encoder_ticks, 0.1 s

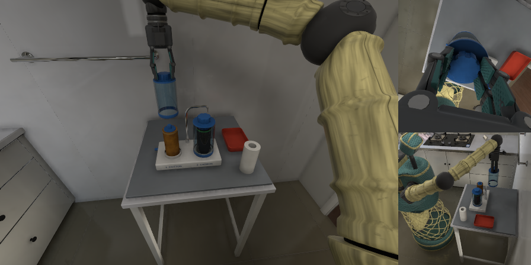R joints 126 15 80 74 -56 -99 -129, 752 73 352, -1 1 -100, 15 -99 -1, 48. Torso joints 443. Camera 137 -7 508, 81 -7 -58, -9 -100 0
3481,2214,2961,2894,1412,919,579,48,443

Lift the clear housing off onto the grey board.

3458,2210,2931,2897,1398,961,660,40,443
